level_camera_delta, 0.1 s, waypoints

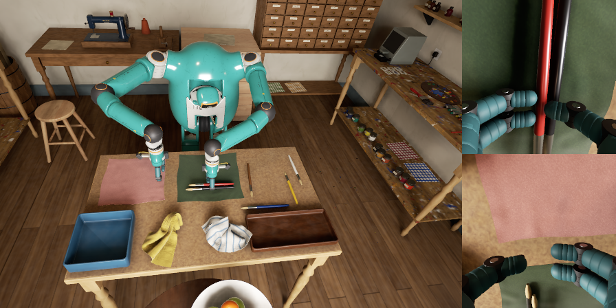R -250 915 805, 0 100 0, -13 0 99, 24, tips 0 -21 130, 12 20 131, -12 20 131. L -27 986 820, -2 100 -1, 14 0 -99, 7, tips 0 14 130, 12 -10 130, -12 -11 129. Base. Camera 1000, 5 69 72, 100 -7 0

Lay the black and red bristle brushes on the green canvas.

R501500500500500500501t500500500i500500500m500500500 L500500500500500500493t500497498i500502499m500503498 B499500500
